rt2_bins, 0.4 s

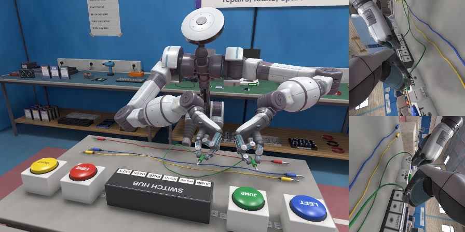R 837 115 112, 81 -15 -57, 24 97 8, 0, tips 20 44 153, 24 73 155, 9 56 78. L 840 289 119, 78 23 -58, -24 97 7, 0, tips 21 -44 153, 24 -74 154, 8 -56 78. Camera 1619 204 567, -90 -23 -36, -25 97 0

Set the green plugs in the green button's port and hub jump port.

0 134 132 117 127 129 140 255 128 128 128 128 128 128 128 128 128 133 125 115 129 129 117 254 128 128 128 128 128 128 128 128 128
